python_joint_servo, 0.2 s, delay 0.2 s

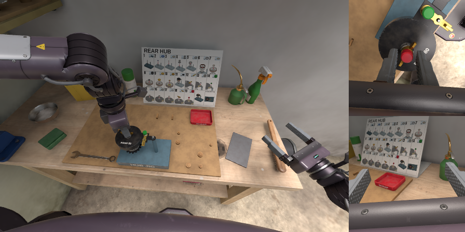R joints 38 107 -100 124 53 23 -109, 414 -334 214, 86 51 0, 51 -86 0, 110. L joints 134 47 -126 126 -72 22 -80, 391 198 205, 0 0 -100, -89 -46 0, 27. Torso joints 797. Base. Camera 130 4 622, 63 5 -78, 8 -100 0
right.servo_j([0.659, 1.861, -1.751, 2.170, 0.931, 0.409, -1.897])
right.gripper.move(0.110)
left.servo_j([2.339, 0.823, -2.203, 2.199, -1.257, 0.383, -1.393])
left.gripper.move(0.027)
torso.move(0.797)
base.move(0.000, 0.000, 0.000)

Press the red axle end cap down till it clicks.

left.servo_j([2.351, 0.824, -2.194, 2.198, -1.269, 0.400, -1.395])
